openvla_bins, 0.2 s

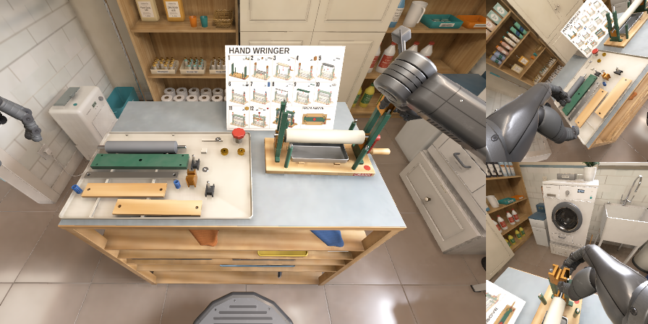R 400 -151 590, 2 8 100, 100 1 -2, 19, tips 16 28 124, 24 62 126, 6 61 125, -10 43 56, -22 42 51. L -398 -26 377, 0 64 77, -34 72 -60, 53, tips 15 -13 124, 24 -80 126, 7 -81 126, -10 -41 66, -22 -39 59. Base. Head 0 50. Camera 1438, 0 -64 -77

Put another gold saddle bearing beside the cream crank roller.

128 132 133 128 128 128 10 128 128 128 128 128 128 128 128 128 128 128 128 128 128 128 128 128 128 128 128 128 141 128 128 128 128 128 128 128 128 128 128 128 128 128 128 128 128 128 128 128 128
